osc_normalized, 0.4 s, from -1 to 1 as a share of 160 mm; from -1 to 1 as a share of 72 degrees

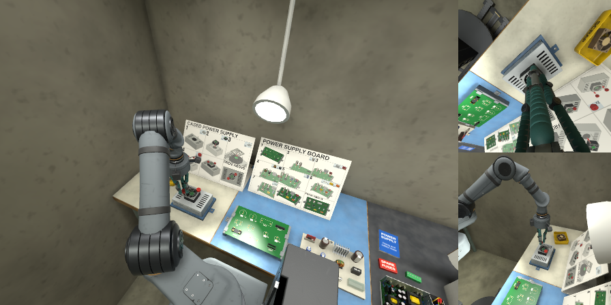R 426 -377 123, 0 0 -100, 100 2 0, 20. Base. Camera -25 92 882, 32 -69 -65, -91 -42 0

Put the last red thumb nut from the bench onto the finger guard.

[0.001, 0.000, -0.012, 0.002, -0.001, 0.006, 0.84, 0.000, 0.000, 0.000]
